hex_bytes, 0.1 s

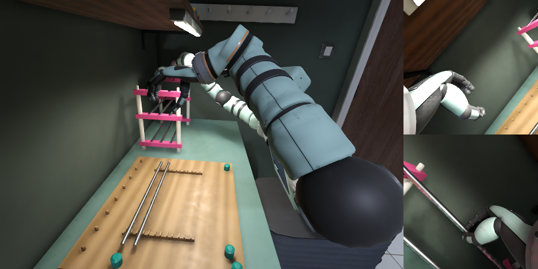R -233 194 1070, -41 91 0, -91 -40 4, 8, tips 12 31 105, 17 52 106, 3 52 106. L -85 126 443, -41 90 10, 88 43 -22, 40, tips 13 -11 105, 17 -64 105, 4 -65 106. Base. Camera 512, 2 42 91, 100 -4 0

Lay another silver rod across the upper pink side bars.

8007F681E800800800FFF8008008008008008008008008008008008008008008007F1800800800800800800800800800800800800
